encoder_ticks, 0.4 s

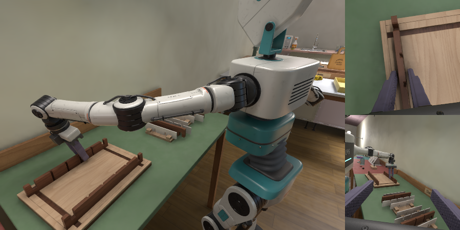R joints -19 56 44 123 -35 74 -55, 325 -237 325, 23 97 -7, 97 -23 3, 128. L joints 73 71 -73 38 -77 90 -102, 431 639 47, 10 -27 -96, -93 -38 1, 24. Torso joints 379. Base. Camera -266 721 538, 70 -56 -44, -61 -79 2
1835,2680,2548,3447,1645,2895,1418,128,2882,2856,1214,2483,1167,3074,891,24,379,0,0,2048

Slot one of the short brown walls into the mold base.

1835,2680,2548,3447,1645,2895,1418,128,2905,2862,1216,2492,1154,3094,901,24,379,0,0,2048
